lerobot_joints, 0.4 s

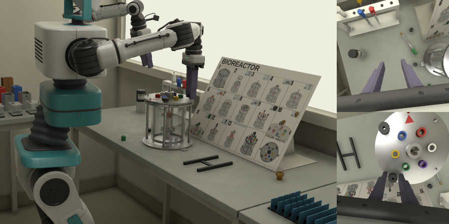R joints 105 5 -100 65 -73 88 -115, 525 -2 208, 0 0 -100, 10 99 0, 33. L joints 125 67 -106 109 97 -90 46, 466 340 282, 26 2 -97, 8 -100 0, 47. Torso joints 350. Base. Camera -319 -1715 607, 39 89 -24, 92 -39 4
{"right_j1.pos": 104.7, "right_j2.pos": 4.9, "right_j3.pos": -100.3, "right_j4.pos": 65.1, "right_j5.pos": -73.1, "right_j6.pos": 88.2, "right_j7.pos": -115.4, "right_grip.pos": 26, "left_j1.pos": 124.6, "left_j2.pos": 66.6, "left_j3.pos": -105.9, "left_j4.pos": 109.0, "left_j5.pos": 97.1, "left_j6.pos": -90.4, "left_j7.pos": 45.9, "left_grip.pos": 37, "t1.pos": 350.0, "forward.pos": 0.0, "left.pos": 0.0, "turn_left.pos": 0.0}

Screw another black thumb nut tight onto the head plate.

{"right_j1.pos": 104.1, "right_j2.pos": 4.9, "right_j3.pos": -99.4, "right_j4.pos": 65.0, "right_j5.pos": -74.0, "right_j6.pos": 88.7, "right_j7.pos": -126.7, "right_grip.pos": 0, "left_j1.pos": 124.6, "left_j2.pos": 66.6, "left_j3.pos": -105.9, "left_j4.pos": 109.0, "left_j5.pos": 97.1, "left_j6.pos": -90.4, "left_j7.pos": 45.9, "left_grip.pos": 37, "t1.pos": 350.0, "forward.pos": 0.0, "left.pos": 0.0, "turn_left.pos": 0.0}
